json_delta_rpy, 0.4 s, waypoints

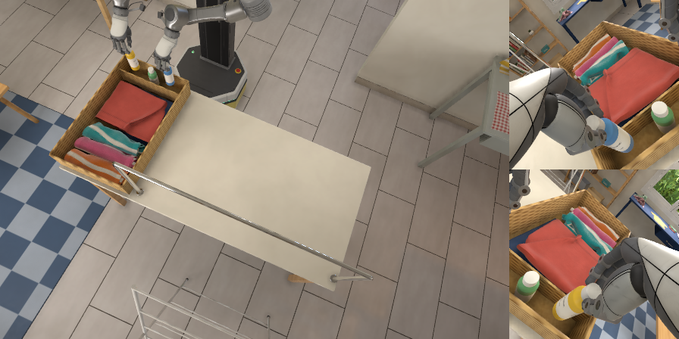R 615 -100 1037, 0 -1 -100, 99 14 0, 20, tips 16 34 134, 25 69 135, 7 71 135, -11 66 131. L 617 94 1038, 0 0 -100, -99 14 0, 19, tips 16 -33 134, 25 -66 135, 7 -71 135, -11 -64 132. Base. Camera 1366 731 2218, -35 -5 -93, -39 92 10

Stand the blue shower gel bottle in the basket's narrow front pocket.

{"right": {"position": {"x": 0.0, "y": 0.0, "z": -40.0}, "rotation": {"roll": 0.1, "pitch": -0.1, "yaw": 0.1}, "grip": 0.05, "thumb": {"thumb_x": -2.0, "thumb_y": 18.0, "thumb_z": -6.0}, "index": {"index_x": -2.4, "index_y": -12.1, "index_z": -4.0}, "middle": {"middle_x": -0.1, "middle_y": -6.2, "middle_z": -2.1}}, "left": {"position": {"x": 0.0, "y": 0.0, "z": -40.0}, "rotation": {"roll": -0.1, "pitch": -0.1, "yaw": 0.0}, "grip": 0.05, "thumb": {"thumb_x": -3.0, "thumb_y": -11.1, "thumb_z": -3.1}, "index": {"index_x": -1.1, "index_y": 4.0, "index_z": -0.8}, "middle": {"middle_x": -0.3, "middle_y": 6.0, "middle_z": -1.7}, "ring": {"ring_x": -0.1, "ring_y": -1.7, "ring_z": 0.1}}, "base": {"forward": -0.1, "left": -0.4, "turn_left": 0.0}}
